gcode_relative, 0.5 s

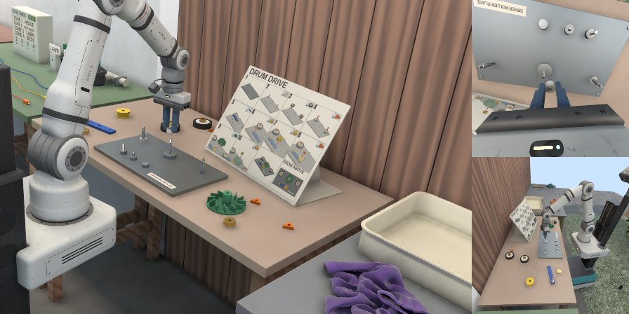R 516 31 95, 0 0 -100, -8 100 0, 20. Camera -731 -1004 706, 78 49 -39, 56 -82 11

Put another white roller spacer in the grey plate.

G91 G1 X-22.7 Y-116.8 Z-1.7 A0.0 B0.0 C0.0 S0.2
